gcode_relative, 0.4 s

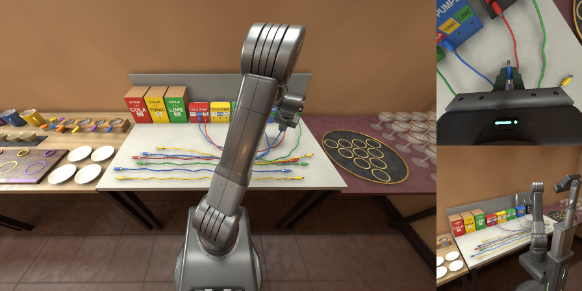R 538 -356 89, 36 -22 -91, -51 -86 0, 14. Base. Head 0 46. Camera -88 -1 600, 70 0 -72, 0 -100 0

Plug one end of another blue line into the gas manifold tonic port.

G91 G1 X55.4 Y30.3 Z-10.2 A-0.2 B0.3 C15.2 S0.2
